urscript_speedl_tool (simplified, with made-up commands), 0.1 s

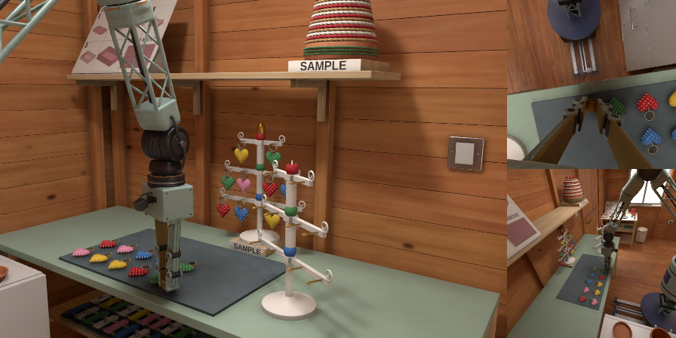R -205 466 1082, 0 100 0, -62 0 79, 24. Base. Camera 510, 0 17 99, 100 -1 0

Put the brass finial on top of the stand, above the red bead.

speedl(in_tool([-0.015, -0.016, -0.127, -0.10, -0.14, 0.09]), a=5)
rq_move(238)
set_base([0.000, 0.000, 0.00])
